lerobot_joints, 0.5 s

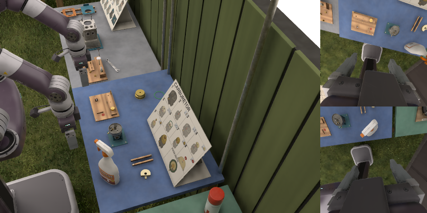R joints 21 -7 10 125 0 52 -21, 301 -282 359, 0 0 -100, 0 -100 0, 94. L joints -25 16 13 98 0 54 25, 413 26 332, 0 0 -100, 0 -100 0, 94. Torso joints 743. Base. Camera 300 -1033 1292, 27 61 -75, 93 -38 3
{"right_j1.pos": 21.3, "right_j2.pos": -6.8, "right_j3.pos": 10.0, "right_j4.pos": 125.2, "right_j5.pos": 0.0, "right_j6.pos": 51.5, "right_j7.pos": -21.3, "right_grip.pos": 100, "left_j1.pos": -24.9, "left_j2.pos": 15.7, "left_j3.pos": 12.5, "left_j4.pos": 97.7, "left_j5.pos": 0.0, "left_j6.pos": 54.2, "left_j7.pos": 24.9, "left_grip.pos": 100, "t1.pos": 743.4, "forward.pos": 0.0, "left.pos": 0.0, "turn_left.pos": 0.0}

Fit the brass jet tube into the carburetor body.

{"right_j1.pos": 21.5, "right_j2.pos": -7.2, "right_j3.pos": 10.0, "right_j4.pos": 125.5, "right_j5.pos": 0.1, "right_j6.pos": 51.6, "right_j7.pos": -21.5, "right_grip.pos": 100, "left_j1.pos": -25.0, "left_j2.pos": 15.3, "left_j3.pos": 12.6, "left_j4.pos": 98.1, "left_j5.pos": -0.1, "left_j6.pos": 54.0, "left_j7.pos": 25.0, "left_grip.pos": 100, "t1.pos": 743.4, "forward.pos": 125.8, "left.pos": -26.7, "turn_left.pos": -10.7}
